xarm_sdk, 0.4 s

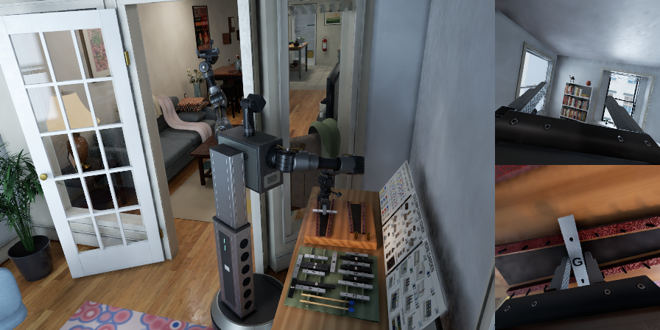R 438 -237 69, 0 1 -100, -81 -58 0, 28. L 175 491 1028, -63 -71 33, -75 66 -3, 110. Base. Camera -1086 -1409 1241, 57 71 -40, 76 -64 -6
right.set_servo_cartesian([438.1, -236.9, 68.6, -179.9, 0.3, -54.3])
right.set_gripper_position(216)
left.set_servo_cartesian([174.9, 491.5, 1027.8, -5.5, -70.8, 54.1])
left.set_gripper_position(850)
base.move(0.0, 0.0, 0.0)

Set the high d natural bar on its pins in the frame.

right.set_servo_cartesian([429.4, -242.9, 104.4, -179.9, 0.2, -54.2])
left.set_servo_cartesian([174.7, 491.1, 1027.9, -5.5, -70.8, 54.1])
base.move(0.1, 0.0, 0.0)
